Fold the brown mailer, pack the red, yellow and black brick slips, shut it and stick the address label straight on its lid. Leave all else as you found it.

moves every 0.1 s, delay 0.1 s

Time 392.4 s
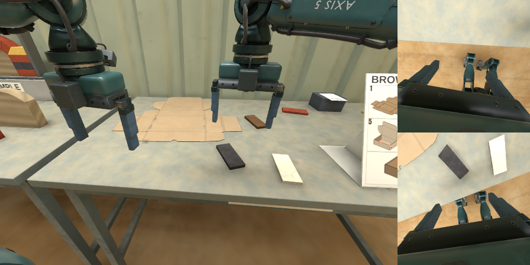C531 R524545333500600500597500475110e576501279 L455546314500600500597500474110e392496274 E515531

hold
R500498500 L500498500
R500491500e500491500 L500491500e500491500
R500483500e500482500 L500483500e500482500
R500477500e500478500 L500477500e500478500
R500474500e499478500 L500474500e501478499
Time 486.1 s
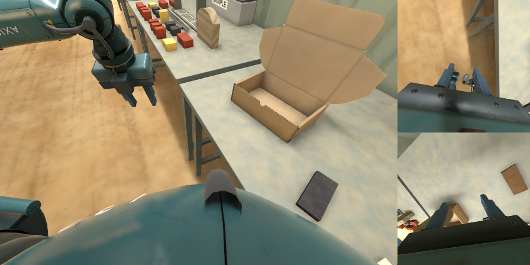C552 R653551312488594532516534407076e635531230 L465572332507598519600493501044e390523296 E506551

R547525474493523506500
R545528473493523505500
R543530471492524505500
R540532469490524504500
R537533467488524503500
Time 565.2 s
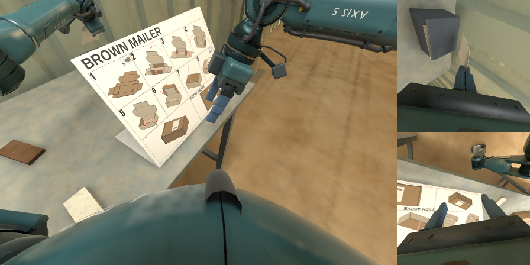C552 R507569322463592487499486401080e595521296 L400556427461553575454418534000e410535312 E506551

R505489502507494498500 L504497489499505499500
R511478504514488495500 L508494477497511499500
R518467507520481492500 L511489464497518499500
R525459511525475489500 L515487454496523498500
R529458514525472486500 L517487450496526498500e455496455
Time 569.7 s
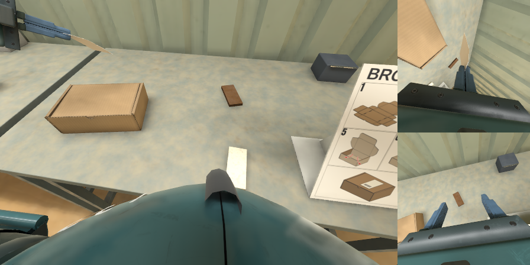C552 R549510341509571570599500488080e608498273 L425539355566553554523418552000e368536258 E506551

B497505569
B497504565
B497504561
B498504555
B498503550
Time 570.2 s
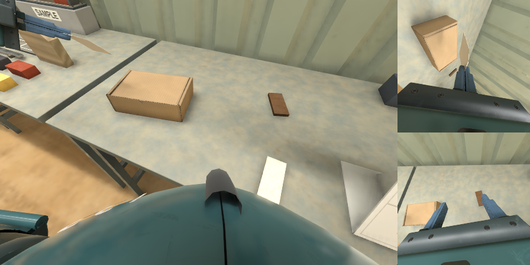C552 R549510341509571570599500488080e608498273 L425539355566553554523418552000e368536258 E506551

B498503545
B498502540
R500500500 B498502534
B499502527
B500502521
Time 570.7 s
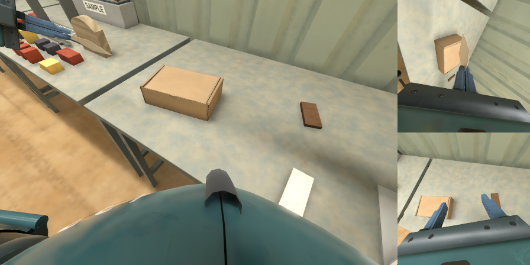C552 R549510341509571570599500488080e608498273 L425539355566553554523418552000e368536258 E506551

B500501515
B499500508
hold
hold
hold
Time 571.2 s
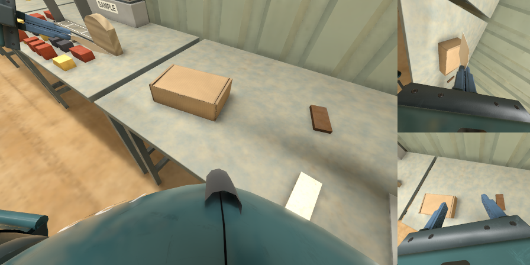C552 R549510341509571570599500488080e608498273 L425539355566553554523418552000e368536258 E506551

hold
hold
R496510507499500503460 L513505503
R492522515497500507460 L527510506
R488533522495500511460 L540513510
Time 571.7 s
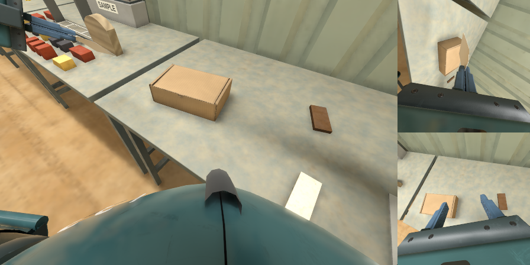C552 R547515344505573568599504488066e608500275 L430541357566553554523418552000e369536260 E506551

R485539526494500514460 L550514512499501499500
R484542528493500514460 L555514512
R484543528492500514460 L555512511
R483543527492501514460 L556509510
R484542527492501514500 L556507510e520497536
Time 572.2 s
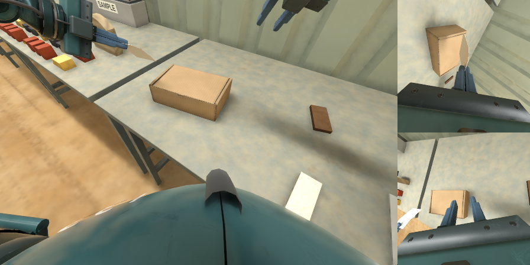C552 R538538359485580557595528485021e606513286 L460548363567553552523418553000e375537278 E506551

R484542528492500513500 L556507510e523494537
R484542528491500513500 L555508510
R484542527491501513500 L554511510501499501500
R484541526491501512500 L552514510
R487533522492501510500 L543513509
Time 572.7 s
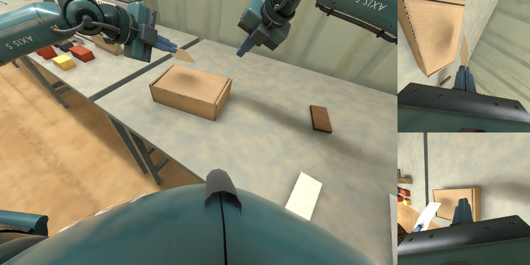C552 R529562374466583543585547477000e598528295 L491553368566553553524418553000e391536299 E506551

R490524516494500507500 L530513507
R494512509498500504500 L515517503501500500500
L504521500
R500499500500500500500 L500518499
R498500500 L499513499499500500500
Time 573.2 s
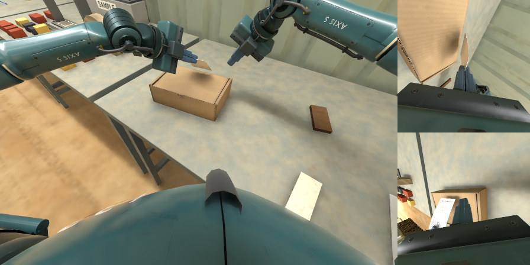C552 R526568379460583539581552474000e594533298 L499563369566553553523418552000e397540304 E506551

R486502504 L498513497497500501500
R472503508 L496516494496500502500
R456505512 L494520489499500501500e493505494
R449508514 L493523485502500499500e489509490
R461514504 L494523487503500499500e489510490
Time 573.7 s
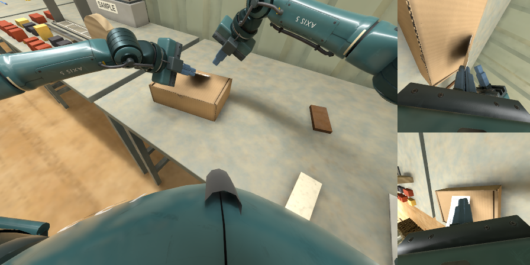C552 R509571384460583538582551474000e578533305 L497572364565555552524419554000e394543301 E506551

R479518495 L496519491502500499500e494512493
R493512494 L500510495e498507497
L500503499
hold
hold
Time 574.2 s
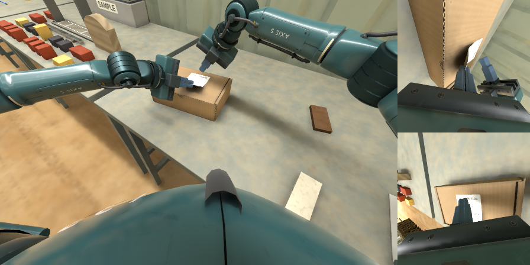C552 R503576382460583538582552474000e576535305 L496578362566553553523418552000e392546299 E506551

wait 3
L501500500
hold
hold
R500509499
R499517498
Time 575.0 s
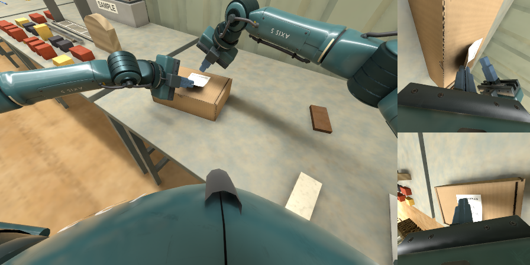C552 R503576382460583539581552474000e576536305 L496577362566553553523418552000e392546299 E506551

R499518498
R499513498 L500500501501500500516
R500508499
hold
L499501500
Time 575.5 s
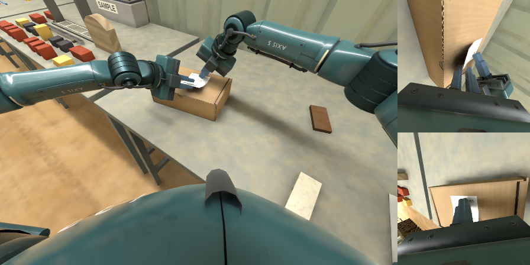C552 R503582382459582539581552474000e577538305 L496577363566552554523418552016e392546300 E506551

L498500498
L494496492
L488490485
L483482479
R499504498 L481478477
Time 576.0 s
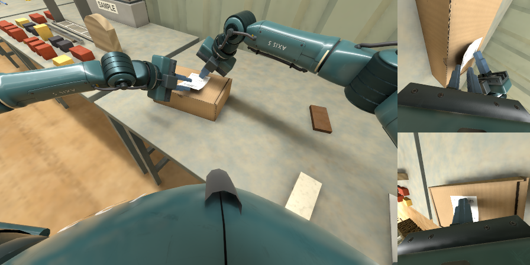C552 R503582382459582539581552474000e577538305 L492574357566552554523418552016e387544294 E506551

R498496495 L482483481
R495489489e503489499 L483490485
R491490482e506487498 L480492483
R489499477e507493498 L476491480
R493510484 L478492482
